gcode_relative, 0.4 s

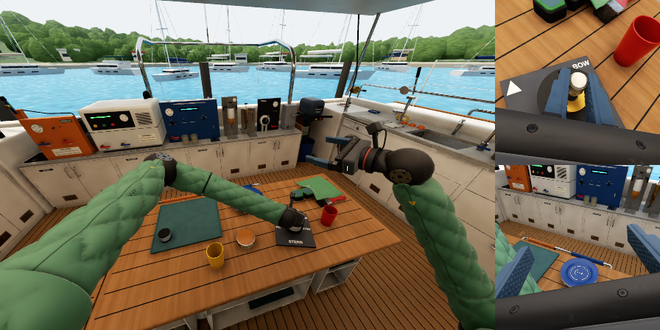R 630 -239 568, 76 63 -16, 65 -72 25, 110. L 738 -256 152, 65 -48 -59, -60 -80 0, 18. Camera 153 -6 811, 84 0 -54, 0 -100 0

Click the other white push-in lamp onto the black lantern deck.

T1 G91 G1 X-0.3 Y-0.2 Z0.2
T2 G91 G1 X-0.7 Y-0.6 Z-0.4 A0.2 B0.3 C-0.4 S0.5
